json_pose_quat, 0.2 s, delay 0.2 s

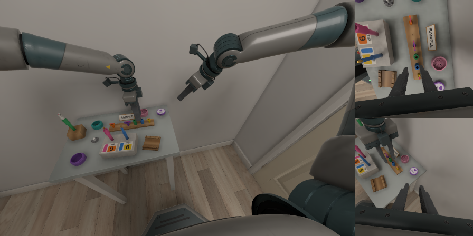R 576 -155 201, 43 36 -83, 64 -76 0, 32. L 614 74 85, -1 0 -100, 100 -6 -1, 36. Base. Camera 134 -20 528, 67 -16 -72, -24 -97 0
{"right": {"position": [0.576, -0.155, 0.201], "rotation": [0.101, -0.897, -0.328, -0.277], "gripper": 0.032}, "left": {"position": [0.614, 0.074, 0.085], "rotation": [0.006, -0.727, -0.687, 0.003], "gripper": 0.036}, "base": [0.000, 0.000, 0.000]}

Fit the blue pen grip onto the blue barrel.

{"left": {"position": [0.624, 0.068, 0.072], "rotation": [0.003, -0.725, -0.688, -0.001]}}
